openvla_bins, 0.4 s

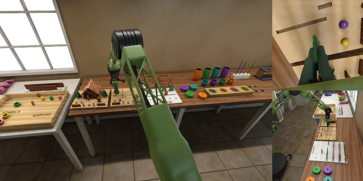R -181 12 1152, 1 80 59, 11 59 -80, 7. Base. Camera 757, 0 -80 -60

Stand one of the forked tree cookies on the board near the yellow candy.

116 137 132 128 128 128 0 128 128 128
